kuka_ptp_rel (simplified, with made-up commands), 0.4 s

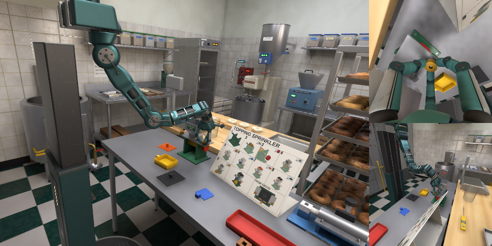R joints 26 29 78 31 -74 145, 573 -160 147, 6 12 -99, -98 -19 -8, 20, tips 0 -18 150, 18 10 151, -14 8 151. Torso joints 833. Base. Camera -289 -886 634, 65 69 -32, 74 -67 6

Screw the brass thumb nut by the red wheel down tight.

PTP_REL {A1 -0.23, A2 0.25, A3 -0.84, A4 0.37, A5 -0.09, A6 -1.16}
GRIP(5.0)
